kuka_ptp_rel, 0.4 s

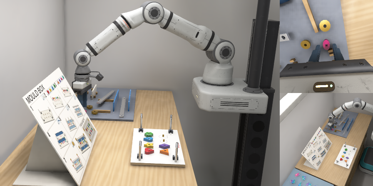R joints -16 59 70 0 51 29, 705 190 44, 0 0 -100, 21 98 0, 35. Torso joints 586. Base. Camera 431 1720 537, 1 -96 -27, -100 -2 4

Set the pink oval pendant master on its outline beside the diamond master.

PTP_REL {A1 0.00, A2 0.34, A3 -0.15, A4 0.00, A5 -0.17, A6 0.25}
